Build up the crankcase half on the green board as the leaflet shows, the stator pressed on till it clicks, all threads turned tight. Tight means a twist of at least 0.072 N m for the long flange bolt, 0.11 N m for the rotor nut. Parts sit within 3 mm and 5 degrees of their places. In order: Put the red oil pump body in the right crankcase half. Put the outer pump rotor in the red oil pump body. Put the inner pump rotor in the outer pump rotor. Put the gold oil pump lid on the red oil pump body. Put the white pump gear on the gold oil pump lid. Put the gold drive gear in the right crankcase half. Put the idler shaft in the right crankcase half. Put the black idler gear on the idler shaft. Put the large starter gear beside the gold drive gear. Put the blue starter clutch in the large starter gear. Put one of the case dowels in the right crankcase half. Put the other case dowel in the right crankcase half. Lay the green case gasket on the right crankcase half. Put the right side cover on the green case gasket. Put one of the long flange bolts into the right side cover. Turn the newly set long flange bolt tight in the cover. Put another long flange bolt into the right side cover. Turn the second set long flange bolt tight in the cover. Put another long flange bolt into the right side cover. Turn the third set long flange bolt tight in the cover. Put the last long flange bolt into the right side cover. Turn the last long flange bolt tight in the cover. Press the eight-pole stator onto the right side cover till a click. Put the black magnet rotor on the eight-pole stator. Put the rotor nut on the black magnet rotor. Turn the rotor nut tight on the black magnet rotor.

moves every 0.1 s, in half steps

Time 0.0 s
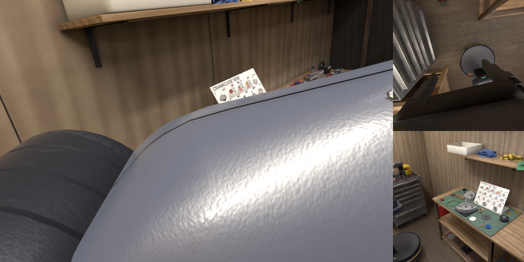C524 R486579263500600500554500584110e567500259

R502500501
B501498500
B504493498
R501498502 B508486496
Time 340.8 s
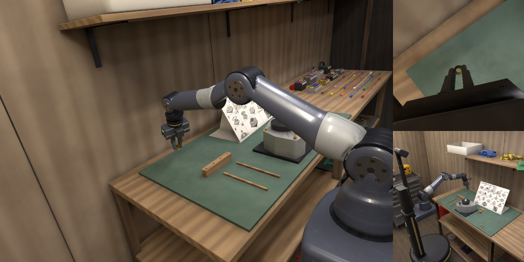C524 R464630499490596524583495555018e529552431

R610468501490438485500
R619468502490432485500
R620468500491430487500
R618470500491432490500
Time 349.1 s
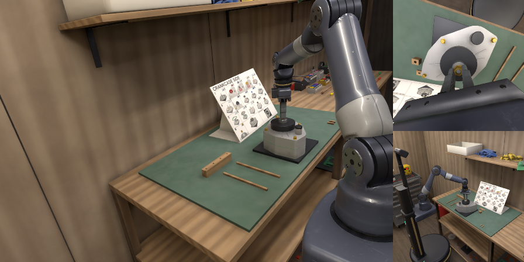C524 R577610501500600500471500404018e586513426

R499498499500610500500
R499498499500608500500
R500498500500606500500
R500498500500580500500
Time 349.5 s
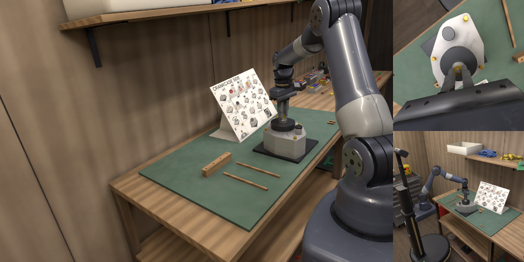C524 R577610501500600500412500453018e586513426

R500498500500550500510
R500498500500508500500
R500498500500470500500
R500500497500430500500
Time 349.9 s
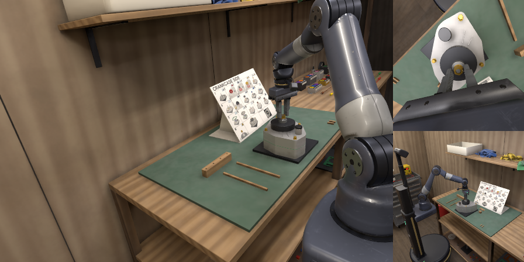C524 R577610501500600500414500449028e586513426

R500500497500398500500
R499500499500384500500
R500500500500380500500
R501498499500382500500
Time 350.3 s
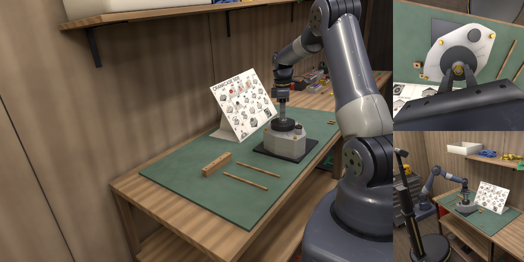C524 R577610501500600500484500401028e586514426

R501498499500380500500
R500498497500382500500
R500500497500382500500
R501500499500382500500
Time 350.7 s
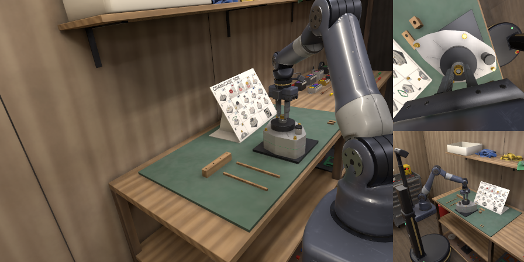C524 R577610501500600500558501419028e586513426

R500500500500382500500
R500498500500382500500
R501498499500382500500
R501498499500380500500
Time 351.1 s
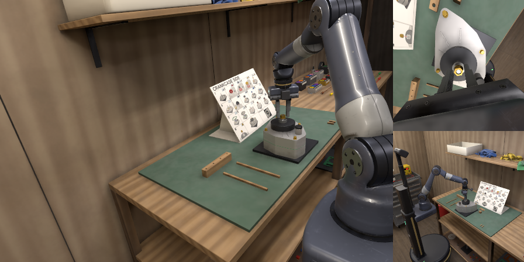C524 R577610501500600500600500507028e586513426

R500500497500384500500
R499500499500384500500
R500498500500382500500
R501498499500382500500
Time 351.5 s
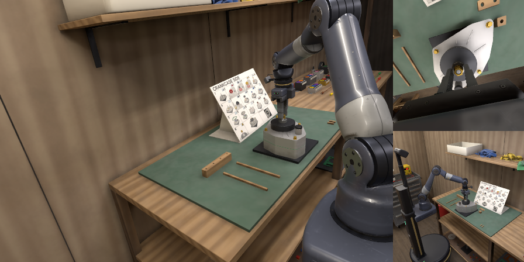C524 R577610501499600500558500582028e586514426

R501500499500382500500
R500500497501380499500
R499498499501380499500
R500498500500384500500
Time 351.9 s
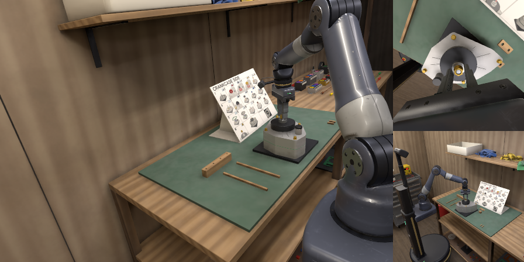C524 R577610501500600501472499596028e586513426

R501500499500388500500
R501500499500416500500
R500498497500446500500
R500498497500474500500
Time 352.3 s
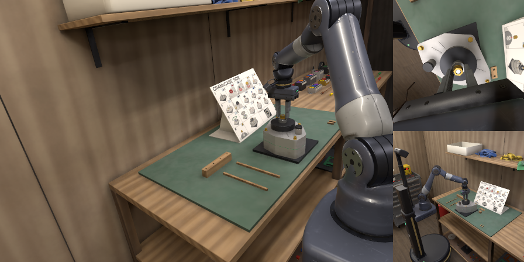C524 R577610501500600500425500567028e586513426

hold
R500498500
hold
R500500500500504500482
R501500499500518500500
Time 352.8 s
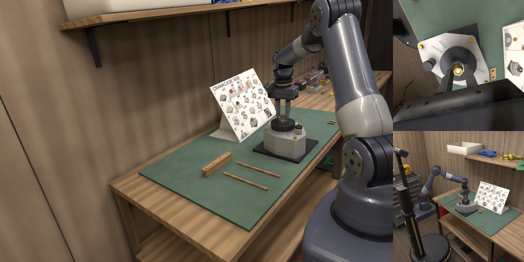C524 R577610501500600500425499566026e586513426

R501500499500536500500
R500498500500572500500
R499498499500602500500
R499498499500614500500
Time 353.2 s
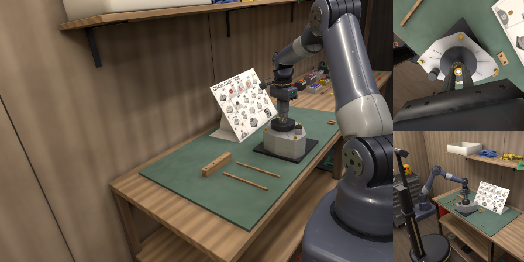C524 R577610501500600500467500595018e586513426

R500498500500618500500
R500498500500620500500
R500498500500618500500
R500498500500616500500
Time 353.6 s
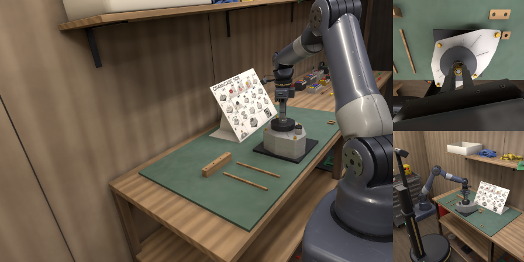C524 R577610501500600500553500585018e586514427

R500498500500618500500
R500498500500620500500
R500498500500618500500
R500498500501618499500
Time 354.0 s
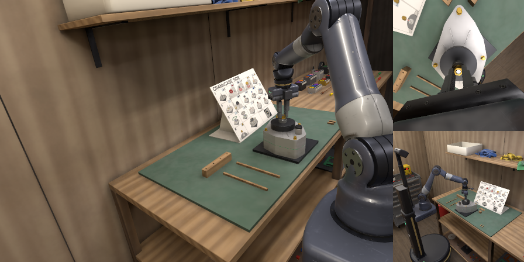C524 R577610501500600500599500511018e586514427

R500498500501618499500
R500498500500618500500
R500498500500616500500
R500498500500616500500
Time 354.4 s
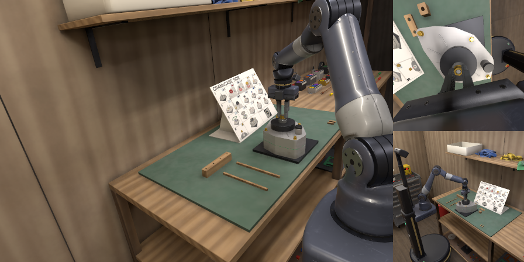C524 R577610501500600500571500430018e586514427

R500498500501620499500
R500498500501620499500
R500498500501618501500
R500498500501620501500
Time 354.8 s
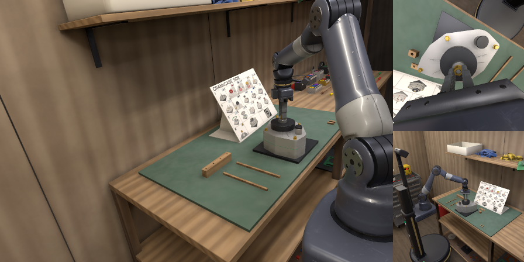C524 R577610501500600500489500401018e586514427

R500498500500618500500
R500498500500618500500
R500498500501612499500
R500498500501586499500
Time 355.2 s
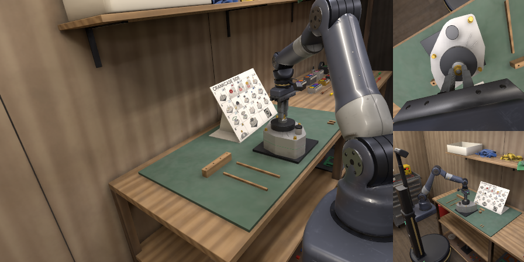C524 R577610501500600500416500445018e586514427

R500498500500550500510
R500498500500508500500
R499498499500472500500
R500500497500430500500
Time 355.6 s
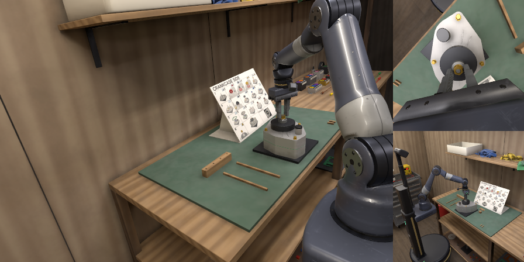C524 R577610501500600500411500455028e586514427

R501500499500398500500
R501500499500384500500
R500500497500382500500
R500498497501382501500
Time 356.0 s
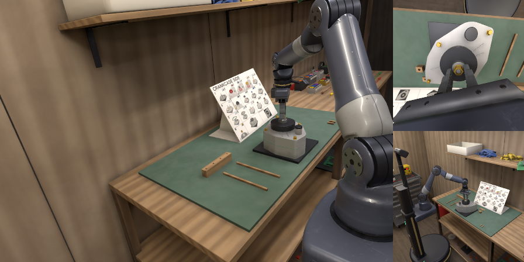C524 R577610501500600500473500404028e586514427

R501498499501382501500
R501500499500382500500
R500500500500382500500
R499498499500382500500
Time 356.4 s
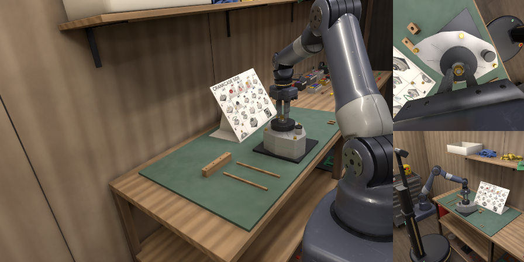C524 R577610501499600500558501419028e586514427

R500498497500382500500
R501498499500382500500
R501500499500382500500
R501500499501384499500
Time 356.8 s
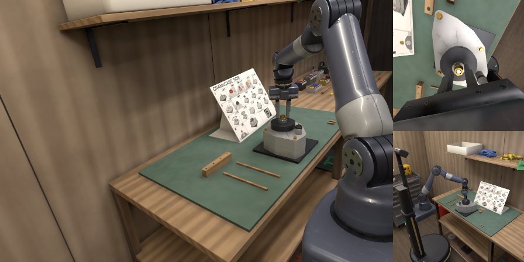C524 R577610501499600500600501495028e586514427

R500500497501382499500
R499498499500382500500
R500498500500380500500
R500498500500380500500
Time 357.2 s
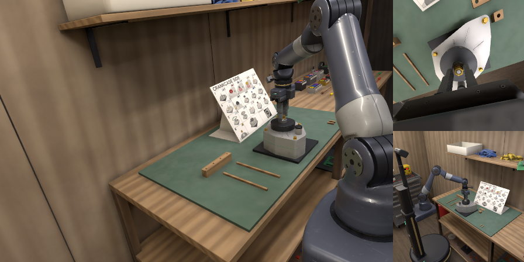C524 R577610501500600501566500575028e586513426

R501498499500382500500
R501500499500384500500
R501500499500380500500
R500500497501382499500
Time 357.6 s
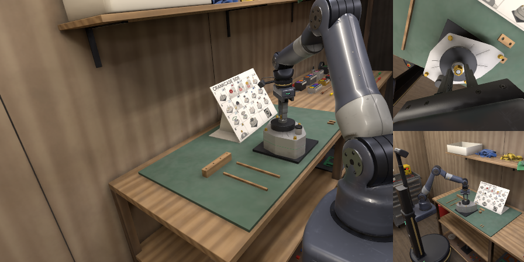C524 R577610501499600500494500600028e586514427

R500498497501386499500
R499498499500416500500
R500498500500450500481
R501500499500490500500
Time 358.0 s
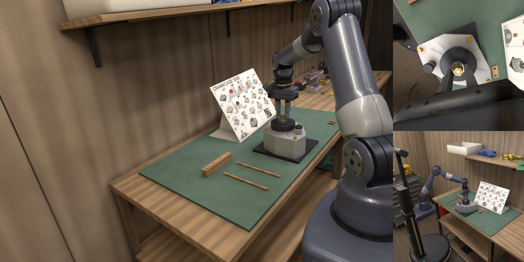C524 R577610501500600501427499569027e586513426

R501500499500530500500
R500500500500572500500
R500500500500602500500
R500500500500616500500
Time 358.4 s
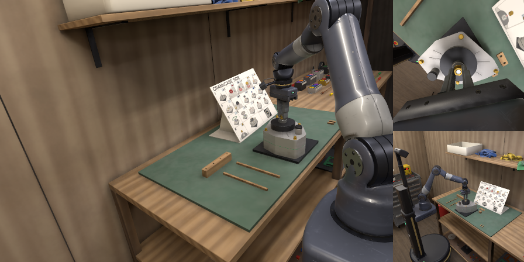C524 R577610501500600500467500594018e586514426

R500500500500620500500
R500500500500618500500
R500500500500620500500
R500500500500620500500
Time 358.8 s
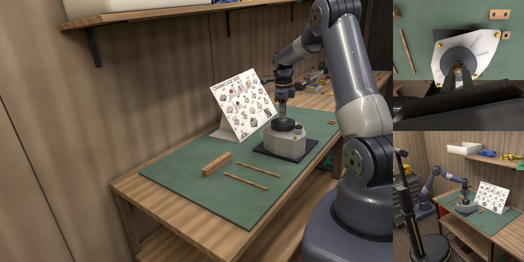C524 R577610501500600500554500584018e586514427

R500500500500616500500
R500500500500618500500
R500500500500620500500
R500500500500618500500
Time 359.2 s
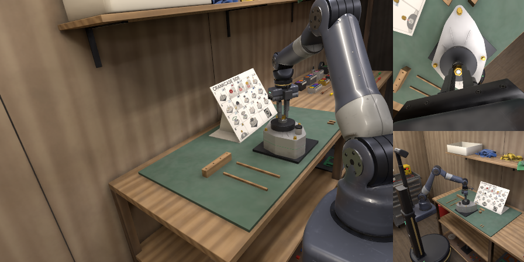C524 R577610501500600500599500511018e586514427

R500500500500618500500
R499500499500618500500
R499500499501618499500
R499500499501616499500
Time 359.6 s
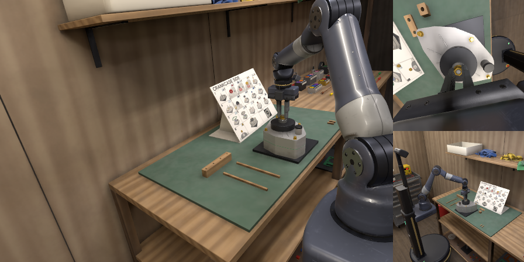C524 R577610501500600500570500429018e586514427

R500500500501618501500
R500500500501620501500
R500500500500620500500
R500500500500618500500
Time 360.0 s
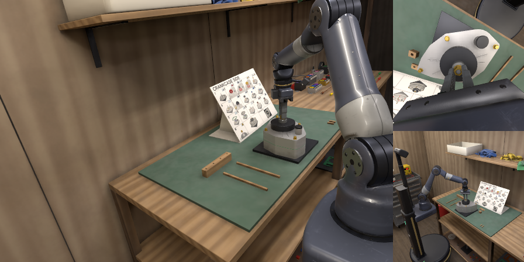C524 R577610501500600500488500401018e586514427

R499500499500616500500
R500500500500618500500
R500500500500614500500
R500500500500586500500
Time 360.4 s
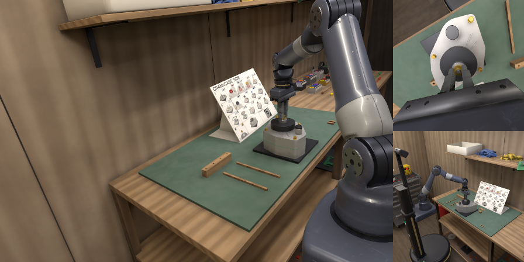C524 R577610501500600500416500445018e586514427

R500500500500554500500
R500500500500524500500
hold
hold
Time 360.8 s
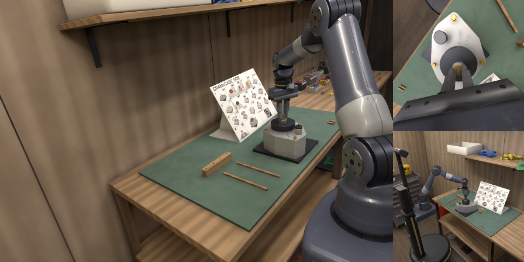C524 R577610501500600500405500468018e586514427

R500500500500484500510
R500500500500462500500
R499498499500426500500
R500498497500396500500
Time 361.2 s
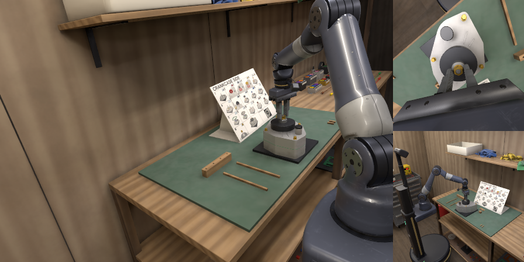C524 R577610501500600500419500441028e586514427

R501498499500384500500
R501500499500382500500
R501500499500382500500
R500498497500384500500
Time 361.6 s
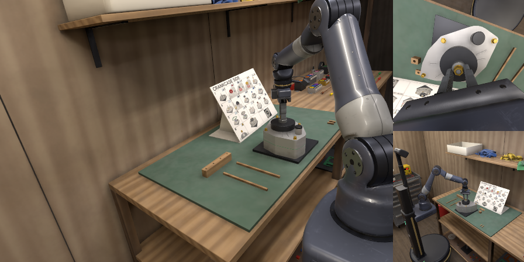C524 R577610501500600500495500400028e586514427

R499498499500382500500
R500498500500380500500
R501500499500384500500
R501500499500382500500
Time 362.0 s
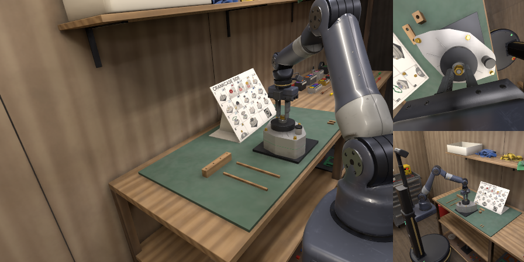C524 R577610501500600501575500434028e586513426

R501498499500382500500
R500498500500382500500
R499500499500384500500
R500500497500382500500
